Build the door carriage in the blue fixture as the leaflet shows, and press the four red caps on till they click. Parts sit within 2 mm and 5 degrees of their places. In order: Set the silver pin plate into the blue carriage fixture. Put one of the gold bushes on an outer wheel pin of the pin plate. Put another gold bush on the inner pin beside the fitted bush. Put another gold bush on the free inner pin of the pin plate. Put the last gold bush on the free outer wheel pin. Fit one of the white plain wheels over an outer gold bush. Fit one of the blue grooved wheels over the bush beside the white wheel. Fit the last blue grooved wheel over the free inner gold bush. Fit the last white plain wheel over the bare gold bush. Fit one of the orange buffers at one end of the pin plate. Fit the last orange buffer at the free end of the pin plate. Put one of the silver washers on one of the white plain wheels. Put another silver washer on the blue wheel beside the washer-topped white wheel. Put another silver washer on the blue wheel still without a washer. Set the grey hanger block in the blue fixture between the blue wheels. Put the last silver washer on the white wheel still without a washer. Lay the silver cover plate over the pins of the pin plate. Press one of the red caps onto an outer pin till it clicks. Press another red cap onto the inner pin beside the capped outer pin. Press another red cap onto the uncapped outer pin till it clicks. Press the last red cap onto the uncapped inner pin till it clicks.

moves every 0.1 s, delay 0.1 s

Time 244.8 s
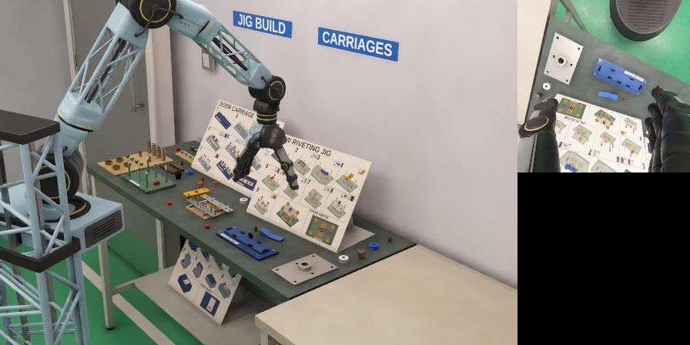C521 R505694733500600500414500551152t500408676i530590678m500590678r470590678e431555676

hold
Ri500503499r500503499
Ri500513494r500513494
Ri500520490r500520490
Ri500528483r500528483
Ri500521485r500521485
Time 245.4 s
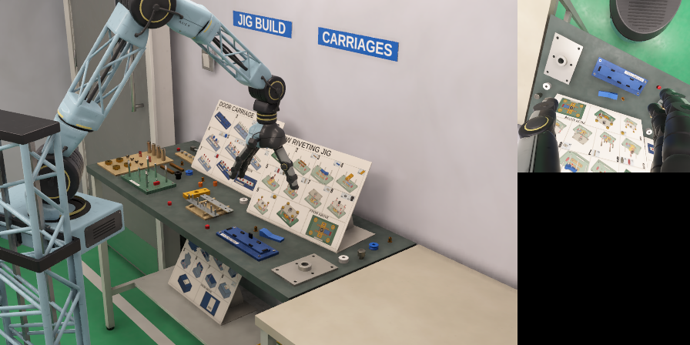C521 R504694733500600500414500551152t500407676i530616665m500590678r470616665e431555676

Ri500511491r500511491
Ri500505496r500505496
hold
Ri500507494r500507494
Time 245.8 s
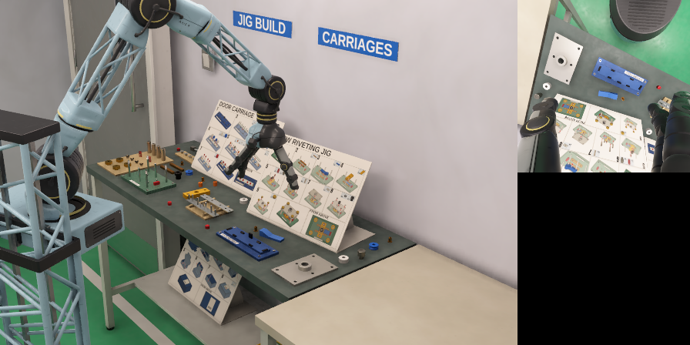C521 R504694733500600500414500551152t500407676i530621661m500590678r470621661e431555676

R495499501t500504500m500497500
R486498504t500507500i500503497m500493500r500503497
R470498508t500510500m500490500
R453499513t500510499m500490499
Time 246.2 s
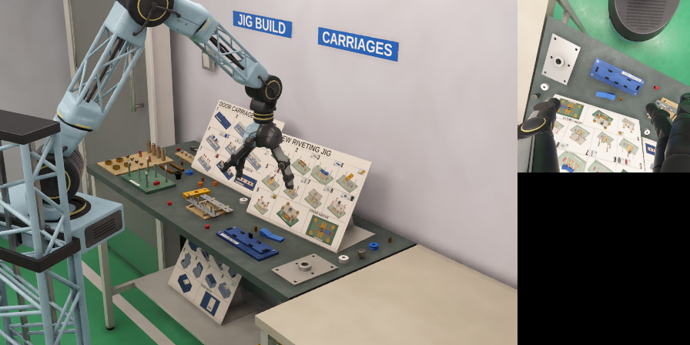C521 R498694734500600500414499551145t500414676i530624658m500583679r470624658e428553677

R440499516t500510499m500490499
R435500517t500508500m500490500
R440500515500500500500t500507500m500490500
R450500513t500506500m500489500
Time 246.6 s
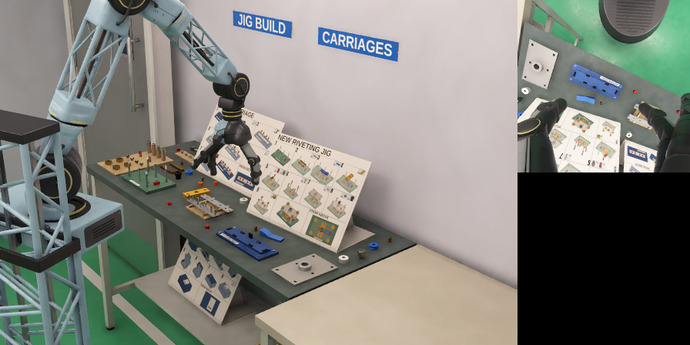C521 R470694742501600500414501551119t500426676i530625657m500568678r470625657e413546679

R463501510t500507500m500489500
R477502506t500507500m500489500
R489502503t500508499m500489500
Rt500508500m500489500
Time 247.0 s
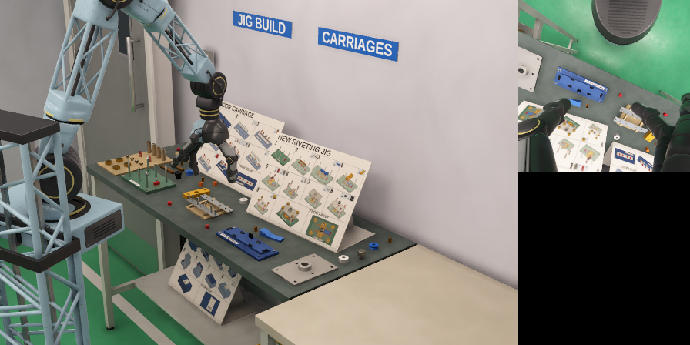C521 R462694744501600500414500551100t500433676i530625657m500556678r470625657e407544680

Rt500509500m500488497
Rt500509500m500488492
Rt500509500m500489488
Rt500509500m500490486
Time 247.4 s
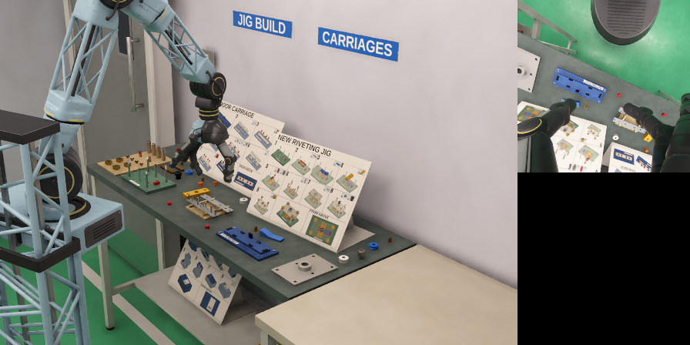C521 R462694744500600500414500551075t500442676i530625657m500540670r470625657e408544680

Rt500509500m500490490
Rt500510495m500490494 B500500502
Rt500511490m500490498 B500500508
Rt500511485m500494499 B500500516
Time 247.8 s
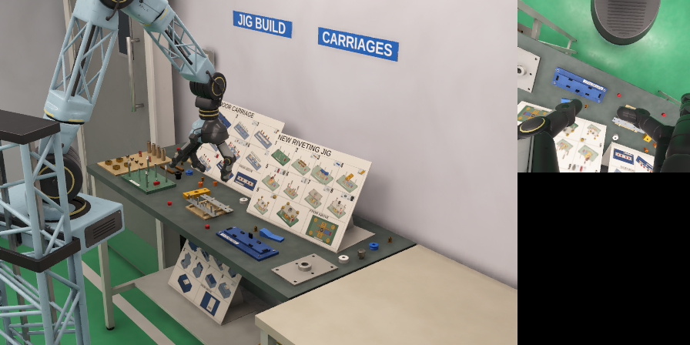C521 R461694745500600500414500550050t500455672i530625657m500528660r470625657e408544680

Rt500510486m500495500 B500500525
R499500501t500510490m500497500 B500500532
Rt500508496 B500500539
Rt500507499 B500500545
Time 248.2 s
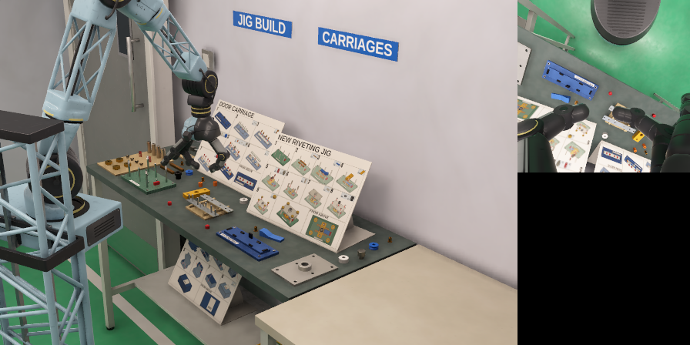C521 R452694754500600500409500542032t500468657i530625657m500523660r470625657e405544685

Rt500505501 B500500552
Rt500506501 B500500558
R499499500t500503500i500499501m500496499r500499501 B500500563
Rt500499500i500501500m500500501r500501500 B500500568
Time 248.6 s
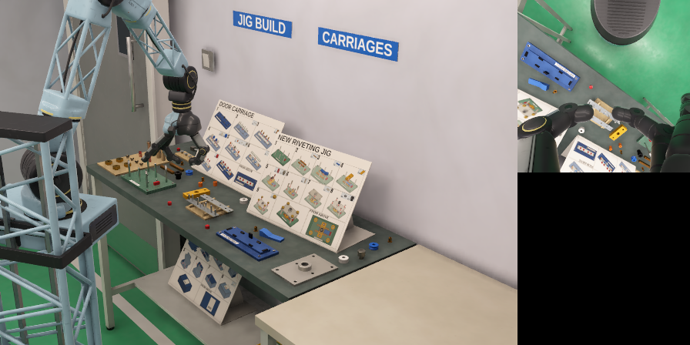C521 R431694769500600500403500525024t500474658i530624657m500521659r470624657e398544691

R499500500t500502500m500501500 B500500572
B500500575
Rm500501500 B500500578
B500500580
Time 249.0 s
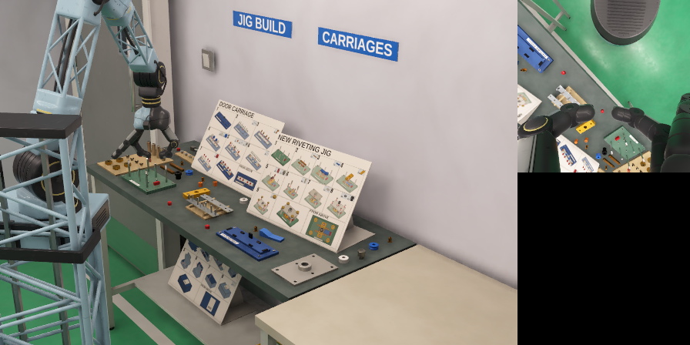C521 R402694782500600500400500502025t500475658i530624657m500523660r470624657e389544699

B500500581
B500500582
B500500582
B500500580
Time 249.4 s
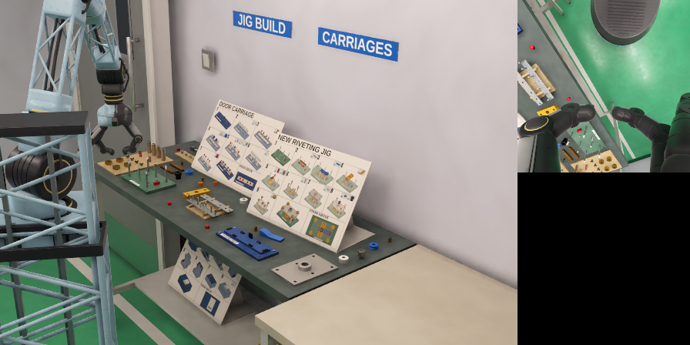C521 R370694788500600500402500479024t500475658i530624657m500523660r470624657e376544704

B500500578
B500500576
B500500573
B500500569
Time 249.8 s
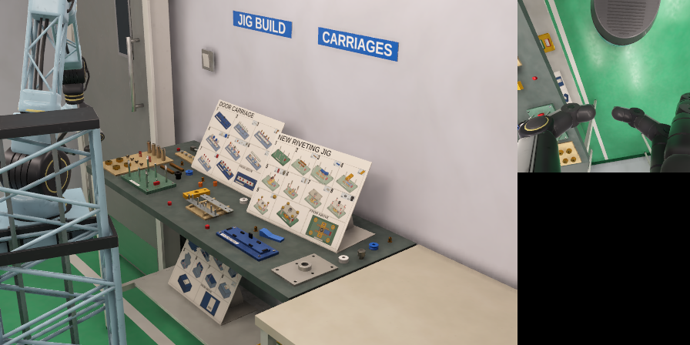C521 R340694787500600500409500458024t500475658i530624657m500523660r470624657e364544707

B500500564
B500500558
B500500553
B500500547
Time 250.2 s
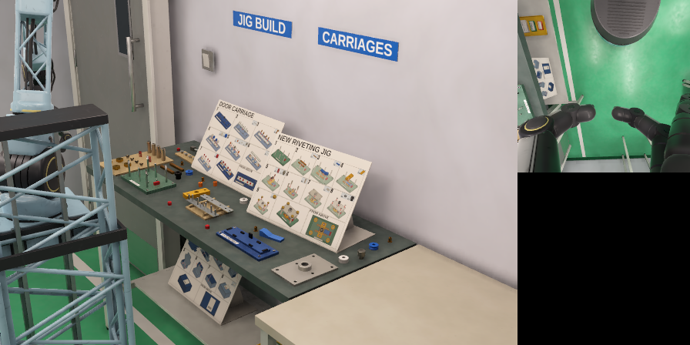C521 R319694783500600500417500445024t500475658i530624657m500523660r470624657e354544706

R501500500 B500500540
B500500532
R501500501 B500500525
B500500518
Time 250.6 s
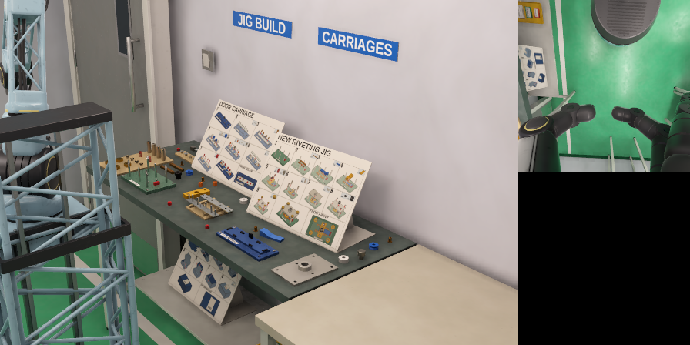C521 R306694778500600500423500436024t500475658i530624657m500523660r470624657e348544706

R501500501 B500500510
B501500502
B503500494
B506500486
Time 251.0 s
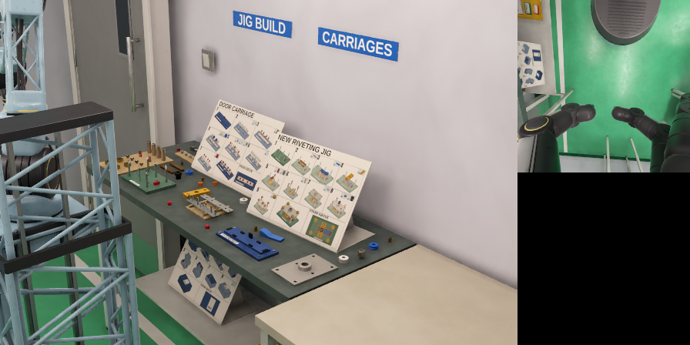C521 R305694778500600500423500436024t500475658i530624657m500523660r470624657e347544706

B510500477
B514500469
R501500500 B518499462
B521499455
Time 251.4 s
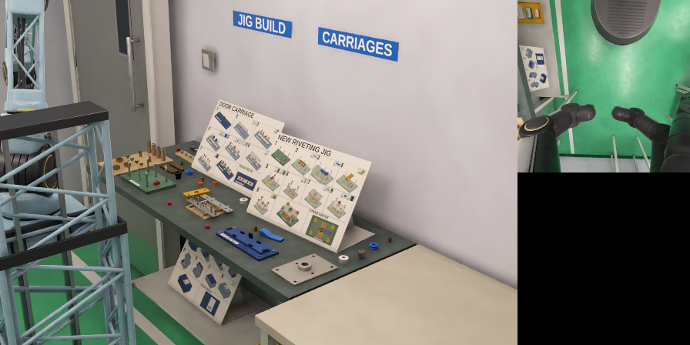C521 R314694788500600500417500444024t500475658i530624657m500523660r470624657e349544711

B524499450
R500500501 B526499444
B529498437
B531498432
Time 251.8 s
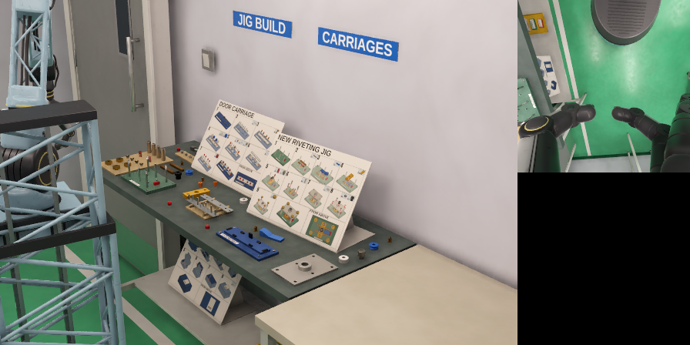C521 R329694801500600500410500456024t500475658i530624657m500523660r470624657e352544721

R501500500 B534498430
B535498427
B536497422
B537497420
